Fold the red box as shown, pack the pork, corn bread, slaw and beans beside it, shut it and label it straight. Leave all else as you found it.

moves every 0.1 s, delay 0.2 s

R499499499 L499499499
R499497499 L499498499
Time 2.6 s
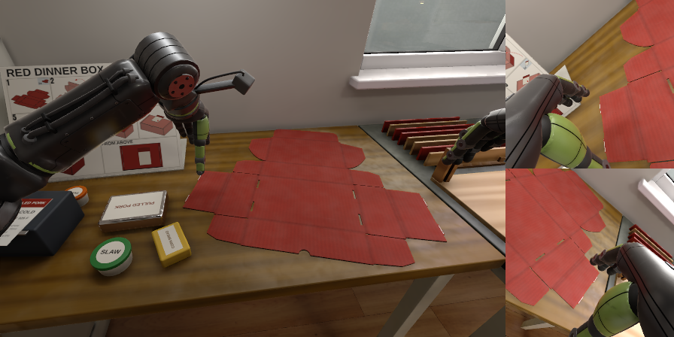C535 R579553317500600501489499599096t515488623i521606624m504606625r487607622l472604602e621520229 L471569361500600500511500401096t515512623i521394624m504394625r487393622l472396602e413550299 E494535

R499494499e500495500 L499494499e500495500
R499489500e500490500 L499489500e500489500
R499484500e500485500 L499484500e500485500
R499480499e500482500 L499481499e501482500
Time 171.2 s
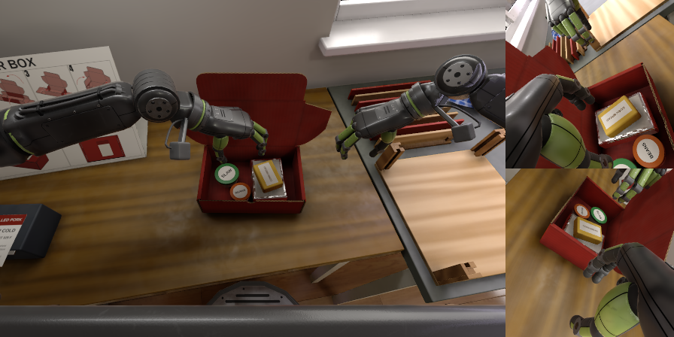C557 R560616335499600500400499502052t515513624i524580625m507581625r490540566l479539560e622565272 L487610329516599503404516477070t515496625i524411625m506411625r490460566l479461560e387568287 E500557

R496481499498491514500 L453484492501509490500
R496480499498491514500 L455485497501511490500
R496481499498491514500 L457486505500513491500
R496482501498491514500 L460487511499515492500
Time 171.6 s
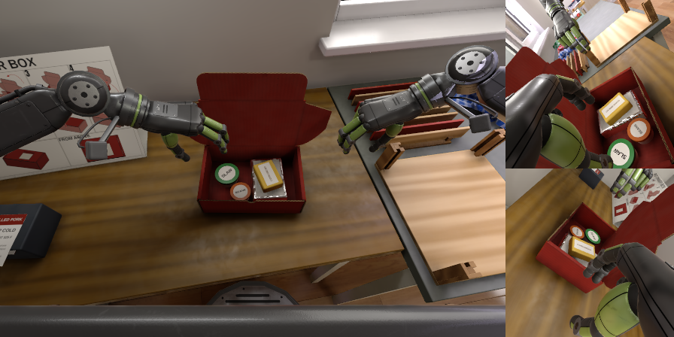C557 R558609334481598496402480491052t515513624i524580625m507581625r490540566l479539560e621566274 L467603325531595503406532491070t515496625i524411625m506411625r490460566l479461560e375567271 E500557

R495482502498490514500 L463488515499516492500e506501511
R493482504499490513500 L468489517499517492500
R490482508500490513500 L472489519500517493500
R486482514500489512500 L484490523502516493500
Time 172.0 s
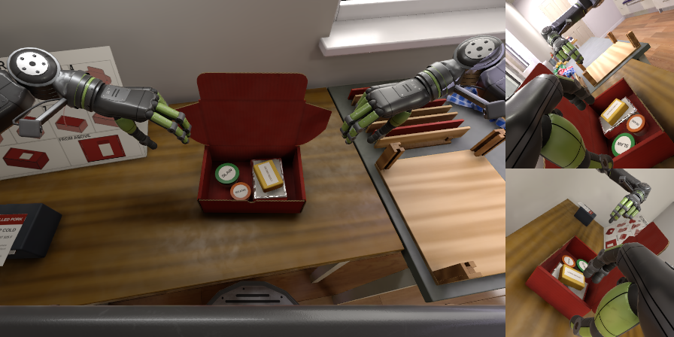C557 R556600335461592489411460478052t515513624i524580625m507581625r490540566l479539560e617569279 L451597330544590495411544511070t515496625i524411625m506411625r490460566l479461560e377567274 E500557

R480483523501489510500 L501490529506514494500
R476485529503488509500e458496543 L516491534508513494500
R474486533504488509500e450489543 L524491537510513494500
R479489525503492506500e457490534 L522493529508510496500
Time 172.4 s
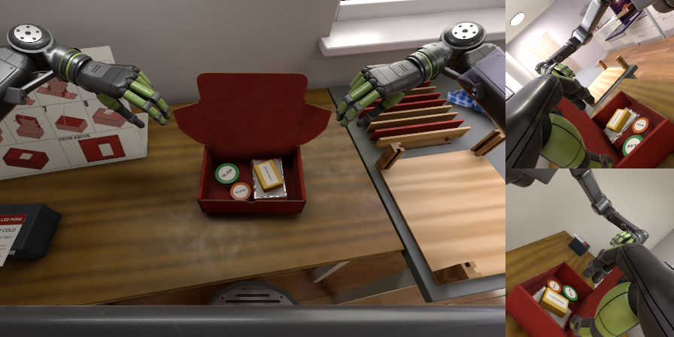C557 R548593343448584483424446464052t515513624i524580625m507581625r490540566l479539560e604570294 L447592341552585490421552533070t515496625i524411625m506411625r490460566l479461560e389569289 E500557

R490494510502496502500 L511496512504504498500
L503498500
hold
R500499497500501500500
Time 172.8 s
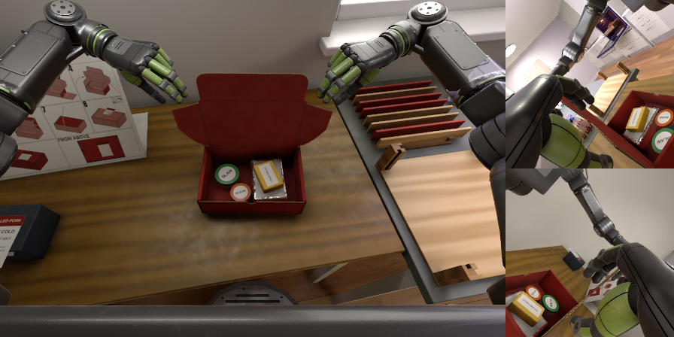C558 R541589351444581480433442454052t515513624i524580625m507581625r490540566l479539560e593567302 L454590351556583491429553546070t515496625i524411625m506411625r490460566l479461560e399568297 E500557

R500500500
hold
hold
L501499499
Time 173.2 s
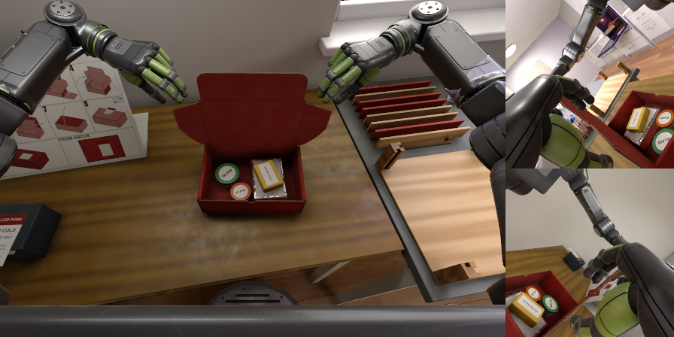C557 R541589351444581480433442454052t515513624i524580625m507581625r490540566l479539560e593567302 L454590351556583491429553546070t515496625i524411625m506411625r490460566l479461560e399568298 E500557

hold
L501499498
hold
hold
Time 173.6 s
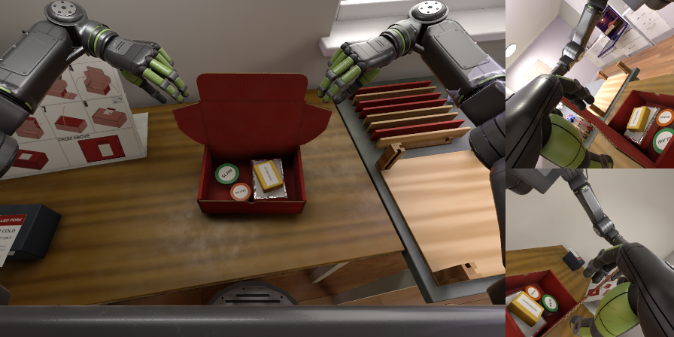C557 R541589351444581480433442454052t515513624i524580625m507581625r490540566l479539560e593567302 L454591351556583491429553546070t515496625i524411625m506411625r490460566l479461560e399568298 E500557

R496505498 L503505499500501500500t500497500i500505500m500505500
R493510497 L507511499t500491500
R492513497500499500500 L509513498501501501500i500505500m500505500
R492512498 L509512498t500498500i500505500m500505500
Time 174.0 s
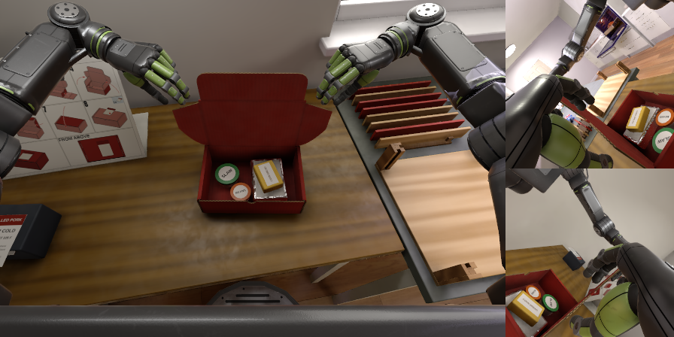C557 R539592351444581480433442454052t515513624i524580625m507581625r490540566l479539560e592569302 L455593351556583491429553547064t515493625i524414625m506414625r490460566l479461560e400569298 E500557

R492512497 L508512498t500498500m500504500
R492511497501500500500 L508511498t500498500i500502500m500502500l500500499
R489507497 L512506497t501482497i499508499m500508498r500500498l500500498
R486502497501502500500 L515501496500498499500t500497500i500503500m500503500r500500501l500500499
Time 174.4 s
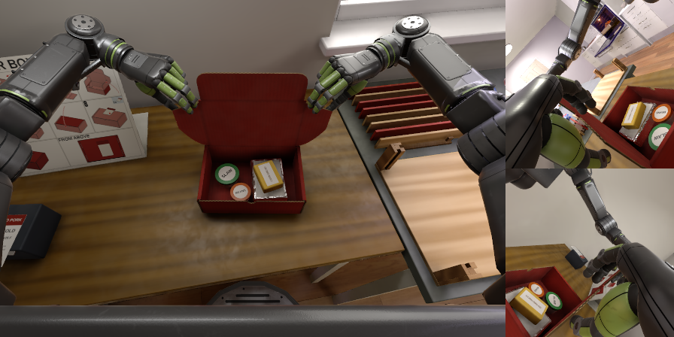C557 R536598350444581480433442454052t515513624i524580625m507581625r490540566l479539560e591572302 L459599351555583491429552547055t515488625i524419625m506419625r490460566l479461560e402572298 E500557

R490499496501509502500 L510499497501492497500t500502500i500499500m500499500r500500501e490504491
R497498495501515504500 L503498496501486496500t500509501i500497501m500496501r500500501l500500501
R500498494500518503500 L500498494499483497500t500505500i500498500
R499498493500518501500 L501498493498483498500
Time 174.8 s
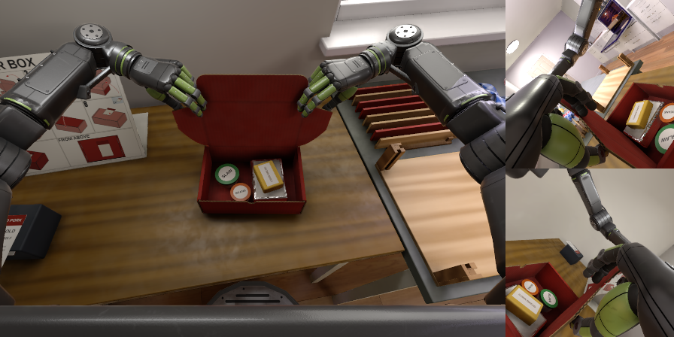C557 R532599350440579488429441461053t515513624i524580625m507581625r490540566l479539560e596575297 L463600350558582498426554540050t515485625i524420625m506420625r490460566l479461559e397575293 E500557

R499499492500519500500e529502474 L501499494497483498500
R499499493500519500500 L501499494497484498500t501499500
R498499493500518500500m499499500 L501498493498485498500t502499500
R497499493501517501500t503501501m499499500 L502498493498485497500t503499500
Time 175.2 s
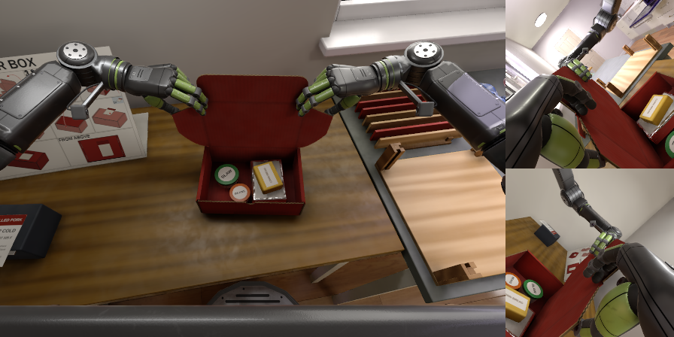C557 R531598348439579505421441482053t513512624i524580625m507581625r490540566l479539560e609577285 L464599349559580510420557518053t513488624i524420625m507420625r490460566l478461560e388577284 E500557

R496500492501516501500t504502501 L502498493499485497500t504499500m499499500e485498481
R496500493501516501500 L503499493499486497500t504498500
R495500493503516502500t505503500m499500500 L504499493502485497500t505498500
R494500493505516503500 L505499493505485496500t505497500
